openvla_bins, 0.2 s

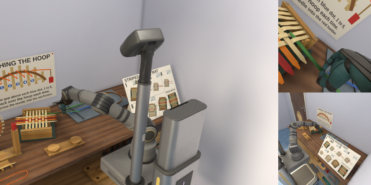R -447 118 1720, -10 88 47, -41 -47 78, 0, tips 15 29 91, 15 46 92, 5 35 54. Base. Camera 990, 8 -88 -46

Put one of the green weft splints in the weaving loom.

127 128 128 128 128 128 2 128 128 128 128 128 128 128 128 128 128 128 128
